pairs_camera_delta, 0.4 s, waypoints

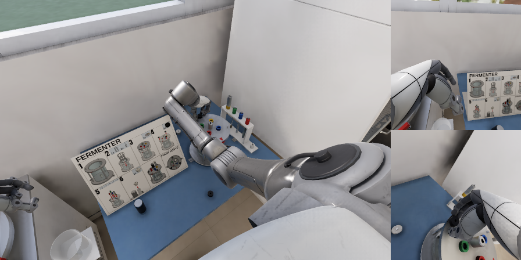R 21 -75 938, 0 67 74, 70 -53 48, 33, tips 15 26 134, 26 75 136, 7 75 135, -11 44 67. L -438 174 507, 39 24 89, 72 52 -46, 18, tips 16 -27 122, 18 -75 123, 7 -47 80, -11 -43 71. Base. Head -34 48. Camera 1617, 0 -67 -75

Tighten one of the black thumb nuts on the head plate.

R: position x=+3 y=+0 z=-1 rotation rx=+0.0 ry=-34.5 rz=-38.3 grip=+1 thumb thumb_x=+0 thumb_y=+0 thumb_z=+0 index index_x=+0 index_y=+0 index_z=+0 middle middle_x=+0 middle_y=+0 middle_z=+0 ring ring_x=+0 ring_y=-1 ring_z=+3 | L: position x=+1 y=+0 z=-1 rotation rx=+0.1 ry=-0.1 rz=+0.0 grip=-1 thumb thumb_x=+0 thumb_y=+0 thumb_z=+0 index index_x=+0 index_y=+0 index_z=+0 middle middle_x=+0 middle_y=+0 middle_z=+0 ring ring_x=+0 ring_y=-1 ring_z=+0 | base forward=+0 left=+0 turn_left=+0.0 | head pan=+0.1 tilt=+0.0
